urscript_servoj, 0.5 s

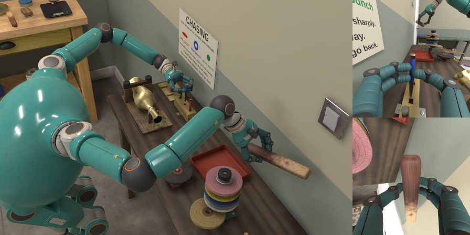R joints 129 103 -79 90 80 -78 -3, 605 -531 263, 56 -26 -79, 80 40 44, 26, tips 0 -22 145, 12 21 146, -12 21 146. L joints 119 63 -108 82 -146 -46 -34, 623 27 133, 13 -99 -11, -99 -13 -2, 1, tips 0 11 129, 12 -8 131, -12 -8 130. Torso joints 337. Base. Camera 3 -1144 1092, 33 69 -64, 90 -43 1
servoj([2.2550, 1.7965, -1.3867, 1.5642, 1.4037, -1.3570, -0.0587]) # right
rq_move(202) # right
set_thumb([0.000, -0.022, 0.145]) # right
set_index([0.012, 0.021, 0.146]) # right
set_middle([-0.012, 0.021, 0.146]) # right
servoj([2.0772, 1.1074, -1.8831, 1.4374, -2.5505, -0.8031, -0.5960]) # left
rq_move(252) # left
set_thumb([0.000, 0.011, 0.129]) # left
set_index([0.012, -0.008, 0.131]) # left
set_middle([-0.012, -0.008, 0.130]) # left
set_torso([0.337])
set_base([0.000, 0.000, 0.0000])

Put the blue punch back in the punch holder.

servoj([2.0836, 1.4432, -1.4468, 0.9161, 1.5510, -1.5323, -0.1224]) # right
rq_move(232) # right
set_thumb([0.000, 0.007, 0.131]) # right
set_index([0.012, -0.006, 0.134]) # right
set_middle([-0.012, -0.003, 0.137]) # right
rq_move(255) # left
set_thumb([0.000, -0.005, 0.119]) # left
set_index([0.012, 0.007, 0.121]) # left
set_middle([-0.012, 0.009, 0.117]) # left
set_base([0.000, 0.000, 0.0001])
